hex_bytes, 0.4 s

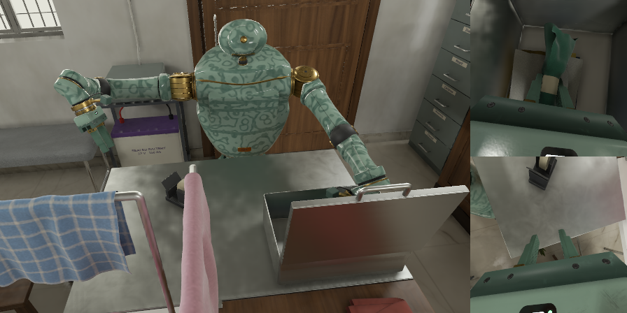R -428 570 852, 35 91 -23, 3 -26 -97, 40. L 223 724 591, -55 80 -23, -9 21 97, 25. Base. Camera 769, -2 59 81, 100 3 0

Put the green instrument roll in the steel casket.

800800800800800800A2D7DA813832800800800D2C800800800
